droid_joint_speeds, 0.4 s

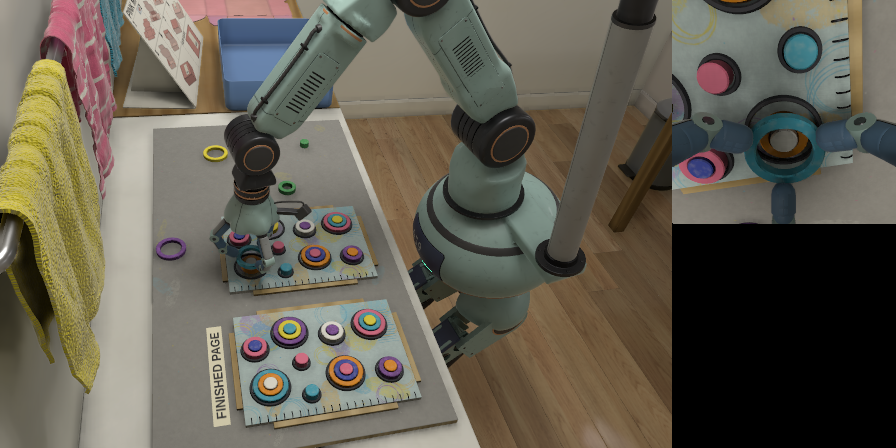R joints -5 22 111 -1 36 -39, 431 39 49, 1 0 -100, 71 70 1, 48, tips 0 -31 133, 28 16 134, -28 16 134. Torso joints 212. Base. Camera 571 775 839, -28 -68 -68, -95 30 9

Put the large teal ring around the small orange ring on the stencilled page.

[0.00, 0.06, 0.01, 0.00, -0.08, 0.00, 0.77, 0.000, 0.000, 0.000, 0.000, 0.000, 0.000, 0.000, 0.000, 0.000, 0.000, 0.000, 0.000, 0.000]
